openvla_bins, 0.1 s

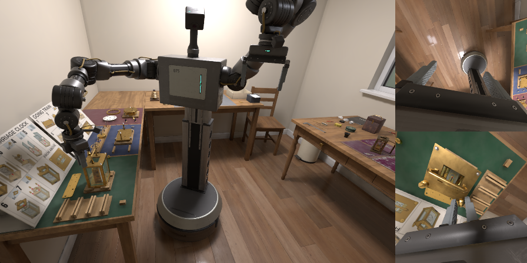R -485 134 776, -3 89 46, 81 29 -51, 19. L 215 -159 625, -5 89 46, -95 -18 25, 110. Base. Camera 647, 5 -89 -46

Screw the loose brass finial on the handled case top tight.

128 127 128 130 89 108 44 128 128 128 128 128 128 255 128 128 128
